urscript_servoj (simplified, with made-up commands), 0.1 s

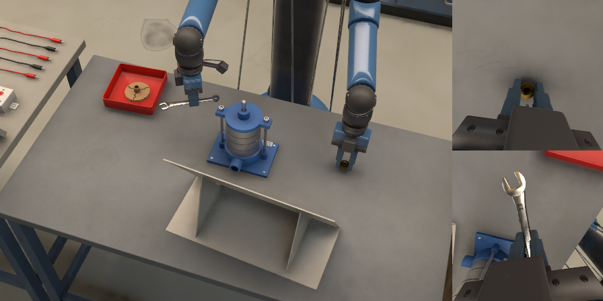R joints -7 0 92 0 -92 70, 429 -172 111, 0 0 -100, -89 -46 0, 12. L joints 12 -1 75 3 -62 -14, 448 284 22, 21 -1 -98, 0 -100 1, 24. Torso joints 842. Base. Camera 1529 327 1426, -57 -21 -79, -33 95 -1
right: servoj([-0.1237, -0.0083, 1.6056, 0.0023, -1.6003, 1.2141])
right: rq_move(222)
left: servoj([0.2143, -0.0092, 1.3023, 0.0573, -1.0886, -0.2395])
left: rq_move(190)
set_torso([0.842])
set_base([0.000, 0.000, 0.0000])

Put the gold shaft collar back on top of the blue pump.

right: servoj([-0.1230, -0.0093, 1.6074, 0.0023, -1.6007, 1.2135])
right: rq_move(255)
left: servoj([0.1731, -0.0349, 1.4129, 0.0495, -1.1722, -0.2089])
left: rq_move(255)
